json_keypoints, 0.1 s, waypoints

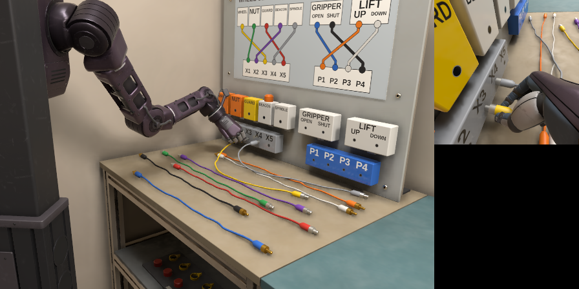R 521 -486 59, 59 -37 -72, -74 -61 -28, 2, tips 13 30 104, 13 50 105, 5 38 53, -8 36 47, -18 35 43. Base. Camera -761 -495 408, 96 7 -28, 8 -100 1
{"arm": {"points": [450.7, -441.2, 145.1, 529.2, -478.9, 61.8, 513.1, -492.4, 55.6], "thumb": [13.2, 29.7, 104.2], "index": [13.1, 50.3, 105.1], "middle": [5.3, 38.2, 52.6], "ring": [-8.2, 36.1, 46.9], "little": [-18.4, 35.1, 43.0]}, "base": [0.0, 0.0, 0.000]}

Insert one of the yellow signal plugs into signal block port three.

{"arm": {"points": [451.7, -441.2, 145.2, 529.0, -480.3, 61.5, 514.1, -492.4, 55.8], "thumb": [18.0, 57.1, 90.4], "index": [19.1, 22.3, 90.1], "middle": [5.3, 37.8, 53.0], "ring": [-8.2, 35.9, 46.9], "little": [-17.7, 33.4, 43.7]}, "base": [0.2, 0.1, 0.001]}
